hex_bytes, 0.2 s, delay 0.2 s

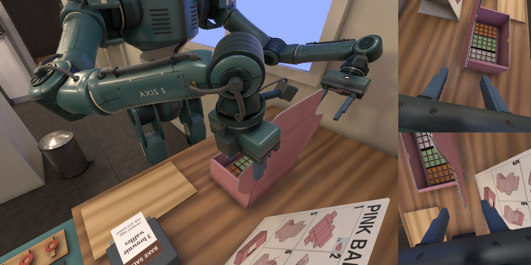R 82 275 258, 19 97 16, 62 1 -79, 58. L 384 309 500, -51 77 -39, -61 0 79, 58. Base. Camera 514, -2 60 80, 100 3 0

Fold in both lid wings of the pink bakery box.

8058078A88067FB7F7BED7FF7FC8967F680280BBEE800800800
